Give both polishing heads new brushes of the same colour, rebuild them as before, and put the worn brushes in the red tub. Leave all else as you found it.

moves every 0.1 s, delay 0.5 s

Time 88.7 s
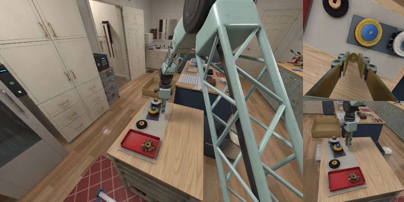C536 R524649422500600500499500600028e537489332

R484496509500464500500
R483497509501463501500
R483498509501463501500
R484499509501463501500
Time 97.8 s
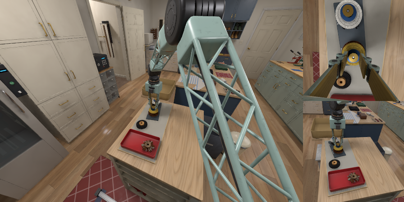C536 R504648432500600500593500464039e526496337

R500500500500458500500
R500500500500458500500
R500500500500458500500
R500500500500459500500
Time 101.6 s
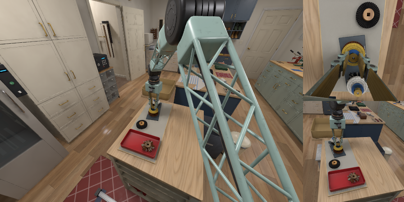C536 R504648432500600500418500557030e526496337

R501500500500542500500
R501500500500542500500
R501500500500542500500
R500500499500541500500
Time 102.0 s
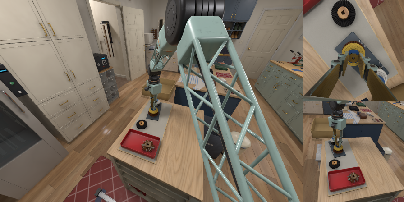C536 R504648432500600500467500594030e526496337

R500500499500542500500
R500500499500542500500
R501500499499542500500
R501500499499541500500
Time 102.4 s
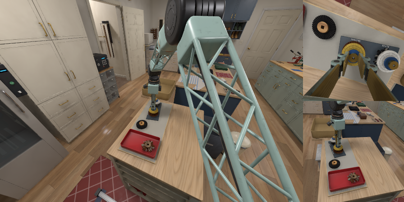C536 R504648432500600500528500596030e526496337

R500500499500542500500
R500500499500542500500
R500500499500542500500
R500500499499542500500
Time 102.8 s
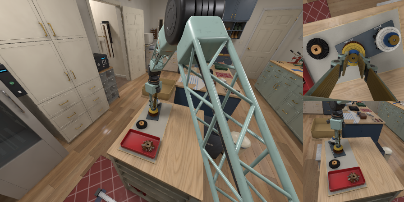C536 R504648432500600500579500561030e526496337

R500500499500541500500
R500500499500542500500
R500500499500542500500
R500500499499542501500
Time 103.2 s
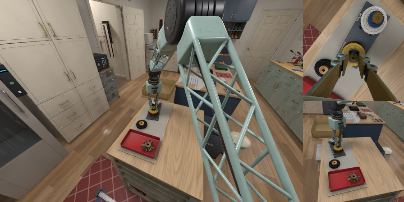C536 R504648432500600501599500512030e526496337

R500500499499542501500
R500500499500542500500
R500500499500542500500
R500500499500542500500
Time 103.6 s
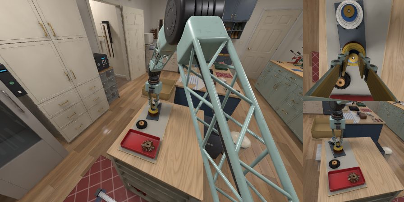C536 R504648432501600501583500445030e526496337

R500500500500541501500
R500500499500542500500
R500500500500542500500
R500500500500541500500
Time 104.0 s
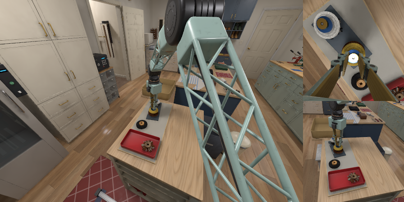C536 R504648432500600500535500406030e526497337

R500500500500542500500
R500500500500542500500
R500500500500542500500
R500500500500537500510
